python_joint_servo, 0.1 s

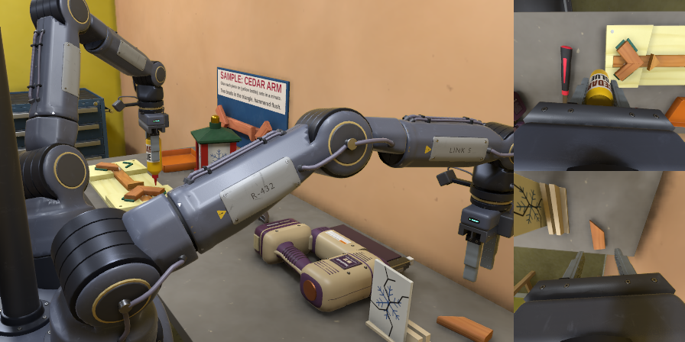R joints -2 67 -34 28 11 85 67, 678 -305 994, 0 0 -100, 98 18 0, 56. L joints 30 15 -9 91 -15 62 -38, 371 504 1042, 0 0 -100, 10 100 0, 40. Torso joints 569. Base. Camera -55 -733 1411, 50 81 -31, 85 -52 1
right.servo_j([-0.027, 1.172, -0.589, 0.480, 0.196, 1.482, 1.176])
right.gripper.move(0.056)
left.servo_j([0.518, 0.264, -0.162, 1.589, -0.263, 1.086, -0.668])
left.gripper.move(0.040)
torso.move(0.569)
base.move(0.000, 0.000, 0.000)

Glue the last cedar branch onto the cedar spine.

right.servo_j([-0.019, 1.186, -0.585, 0.513, 0.196, 1.434, 1.165])
left.servo_j([0.517, 0.263, -0.162, 1.589, -0.264, 1.087, -0.668])
left.gripper.move(0.036)
